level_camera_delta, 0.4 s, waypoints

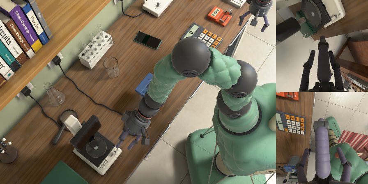R 463 1146 877, 0 100 0, 99 0 13, 102. L -120 1177 335, -53 69 -48, 51 72 47, 50. Camera 1366, -5 90 43, 100 5 0

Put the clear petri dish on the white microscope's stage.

done
